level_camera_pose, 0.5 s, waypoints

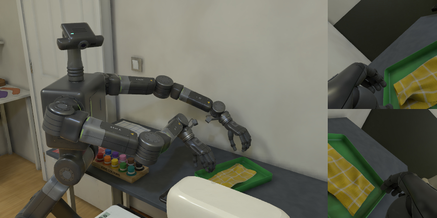R 177 734 1247, 12 99 -9, 77 -15 -62, 69, tips 15 5 125, 21 89 126, 4 90 125, -12 90 121, -27 88 109. L 367 728 1406, 20 96 -21, -64 29 71, 35, tips 15 -22 125, 21 -72 126, 4 -72 125, -12 -72 122, -28 -75 109. Base. Camera 831, 0 35 94, 100 0 0
R544683562512599491577485438069t500500500i500500500m500500500r500500500l500500500 L592682602520596479436529571035t500500500i500500500m500500500r500500500l500500500 B500500500

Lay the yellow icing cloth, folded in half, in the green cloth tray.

R544683562512599491577485438070t500499500l499503499 L592688598525597494429522567032t500497500i500502500m500502500r500503500l500504500
